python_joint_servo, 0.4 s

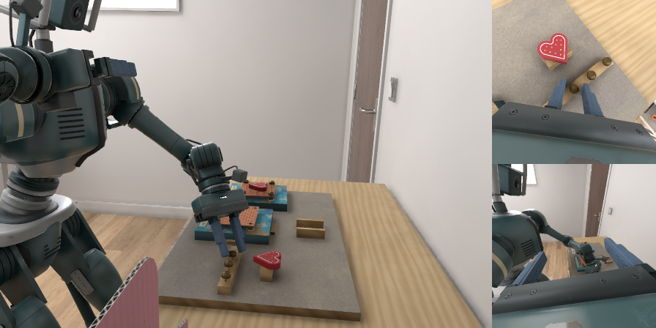R joints 32 44 25 113 -44 93 -39, 322 -258 417, 3 100 -7, 97 -1 24, 110. L joints 49 15 -62 101 -143 78 27, 489 -53 61, 42 -38 -82, -67 -74 0, 31. Torso joints 363. Base. Camera 707 -846 458, -23 94 -25, 97 24 2
right.servo_j([0.560, 0.768, 0.430, 1.980, -0.765, 1.624, -0.674])
right.gripper.move(0.110)
left.servo_j([0.859, 0.260, -1.084, 1.763, -2.500, 1.356, 0.463])
left.gripper.move(0.031)
torso.move(0.363)
base.move(0.000, 0.000, 0.000)

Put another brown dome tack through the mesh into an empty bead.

left.gripper.move(0.010)
